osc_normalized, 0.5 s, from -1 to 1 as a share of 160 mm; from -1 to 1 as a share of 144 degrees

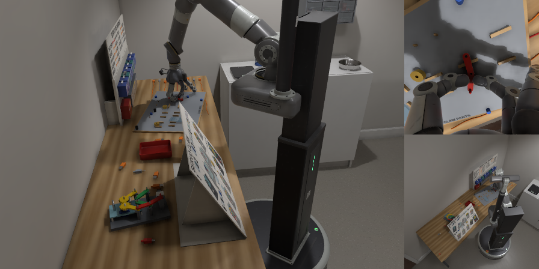R 621 -59 879, 0 -1 -100, 6 -100 1, 6, tips 0 -17 158, 30 122 159, 0 12 160, -30 121 160. Base. Camera -486 1220 1611, 52 -70 -50, -81 -58 -4

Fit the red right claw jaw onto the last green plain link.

[0.002, 0.001, 0.143, 0.000, 0.000, 0.000, 1.00, 0.000, 0.007, -0.005, 0.000, -0.027, 0.017, 0.000, -0.026, -0.011, 0.000, -0.064, 0.045, 0.000, 0.000, 0.000]
